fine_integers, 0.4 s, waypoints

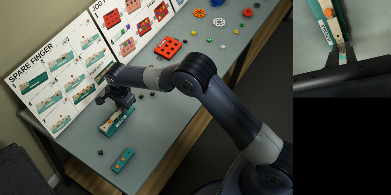R 640 -30 30, 0 -1 -100, 100 -10 1, 18. Base. Camera 195 517 1177, 28 -47 -84, -86 -52 0
64010,-3008,3044,23153,21035,-112,1830,0,0,0

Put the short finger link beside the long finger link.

64088,-2077,3063,23160,21029,-103,46,2,6,0
